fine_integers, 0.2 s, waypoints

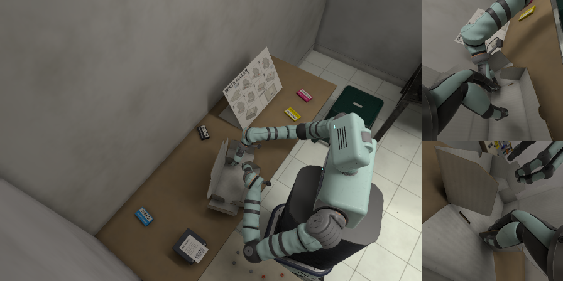R 503 -96 26, 31 2 -95, 9 99 5, 0, tips 14 35 104, 18 45 105, 4 47 105. L 410 -10 111, 12 -6 -99, -51 85 -11, 50, tips 13 -8 105, 17 -71 105, 3 -71 105. Base. Camera 260 633 1542, 24 -46 -86, -93 -36 -6
50328,-9600,2574,1428,28226,499,0,1388,3523,10417,1814,4502,10479,367,4726,10473,41038,-961,11098,-8148,29232,-1343,4987,1278,-817,10462,1726,-7053,10532,311,-7074,10518,0,0,0

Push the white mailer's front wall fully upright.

50428,-9690,2229,1449,28472,396,0,1837,5006,9823,1713,3576,10063,391,4108,10227,38522,-2903,11270,-7804,28944,-1935,4997,1278,-817,10362,1726,-6953,10532,311,-6974,10518,5,-3,-2
